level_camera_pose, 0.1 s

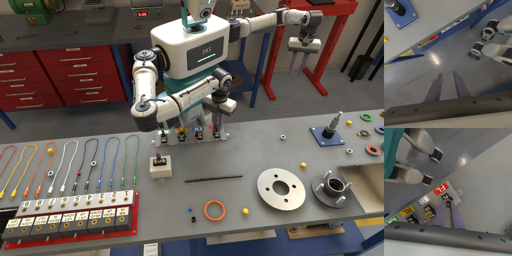R 91 738 694, 0 100 0, 81 0 -58, 13. L 495 655 986, 0 100 0, -97 0 25, 34. Base. Camera 797, -2 73 68, 100 3 0
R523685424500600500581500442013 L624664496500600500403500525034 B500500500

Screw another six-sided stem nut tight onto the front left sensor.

R523685424500600500581500442028
